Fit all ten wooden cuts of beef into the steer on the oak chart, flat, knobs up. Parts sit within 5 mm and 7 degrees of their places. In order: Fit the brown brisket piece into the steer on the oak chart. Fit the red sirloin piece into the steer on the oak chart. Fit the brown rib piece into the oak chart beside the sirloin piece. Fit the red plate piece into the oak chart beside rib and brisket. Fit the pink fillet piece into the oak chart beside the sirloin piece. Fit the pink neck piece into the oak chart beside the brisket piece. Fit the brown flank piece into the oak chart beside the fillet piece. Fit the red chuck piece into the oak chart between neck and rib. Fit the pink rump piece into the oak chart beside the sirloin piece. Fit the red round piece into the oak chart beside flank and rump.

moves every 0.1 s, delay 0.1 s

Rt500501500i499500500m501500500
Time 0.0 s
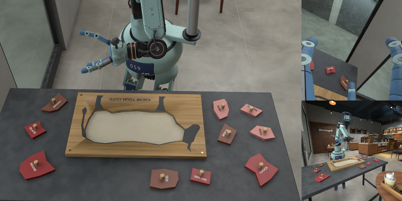C548 R439715493401507492492509599142t500418647i571541647m429541647e490647558

R498501501498501498500t500512500i490494500m510494500
R494504503494501495500
R489507505488502492500t500510499i491495499m509495499
R484510508482505488500t500507499i491495499m509495499
R481514510477507484500t500506500i490495500m510495500
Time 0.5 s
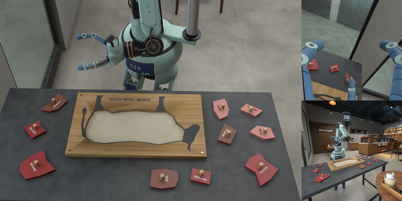C548 R436717495401515493497523597121t500431647i559534647m441534647e488646560

R481517511473508482500t500505500i490494500m510494500
R483520511471510481500t500506500i489494500m511494500
R485520511471511481500t500507500i490494500m510494500
R488520509471512481500t500508500i490494500m510494500
R491520508471514481500t500509500i490494500m510494500
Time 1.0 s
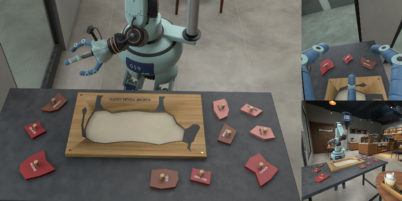C548 R426730501412547495532567567087t500443647i542525647m458525647e484642570

R493520506471515482500t500509500i490494500m510494500
R495520505472516482500t500509500i490494500m510494500
R496520503473517482500t500511500i490494500m510494500
R497519502473518482500t500512500i489494500m511494500
R497519501474519482500t500512500i489494500m511494500
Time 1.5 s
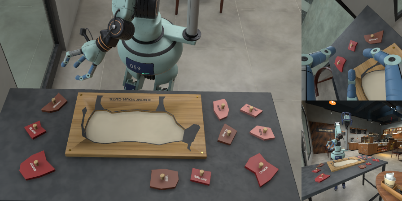C548 R424740503427568489566573517057t500457647i529517647m471517647e483641575

R498518501475519483500t500512500i495497500m505497500
R499517499475520483500t500512500i496497500m504497500
R499517498476521482500t500506500i499499500m501499500
R498517498477521482500t500506498i489494496m511494496
R497516498477522482500t500504500i499500500m501500500
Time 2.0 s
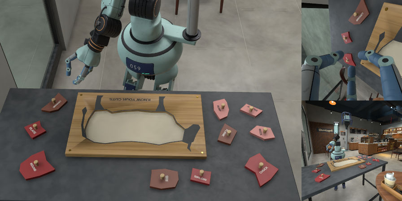C548 R423751503446581478580542458033t500473647i521512647m480512647e481641576

R497515498478523482500t500507498i492495497m508495497
R496514497479524482500t500502501i504502502m496502502
R495514497479524482500
R494515498479524482500
R493514498480524482500
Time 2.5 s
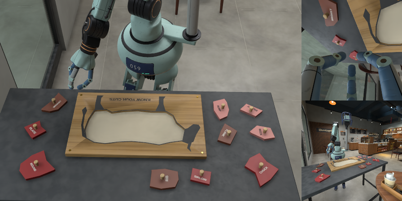C548 R422759501461585464556491418027t500478646i518510647m482510647e478642574

R492513498481525482500i501501500
R490513499481525482500
R489514501481525481500
R487514502482525481500
R486513503482525481500
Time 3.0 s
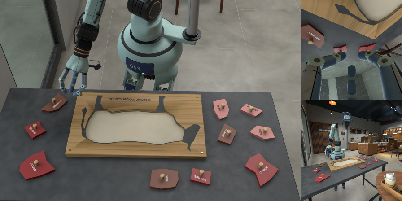C548 R417767500470581450502449414029t500477647i520511647m481511647e471644569

R484513505482526482500
R483514507482526482500
R482515509482526482500
R480516512482527482500
R480516514483526482500
